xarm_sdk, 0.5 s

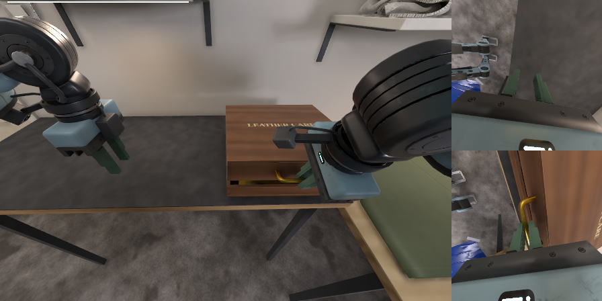R 412 -161 107, 32 0 -95, 95 2 32, 10. L 456 240 114, 0 -1 -100, 100 1 0, 30. Base. Head 0 43. Camera 228 1 362, 73 0 -68, 0 -100 0
right.set_servo_cartesian([411.7, -160.5, 106.7, 161.5, 0.5, 91.0])
right.set_gripper_position(76)
left.set_servo_cartesian([456.3, 239.8, 113.6, 179.8, 0.6, 90.8])
left.set_gripper_position(233)
base.move(0.0, 0.0, 0.0)
head.move(-0.1, 43.1)

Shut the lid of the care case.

right.set_servo_cartesian([410.7, -162.7, 84.7, 164.4, 0.4, 90.1])
right.set_gripper_position(52)
left.set_servo_cartesian([456.1, 239.4, 113.8, 179.8, 0.6, 90.8])
base.move(0.0, 0.1, 0.0)
head.move(-0.1, 43.0)
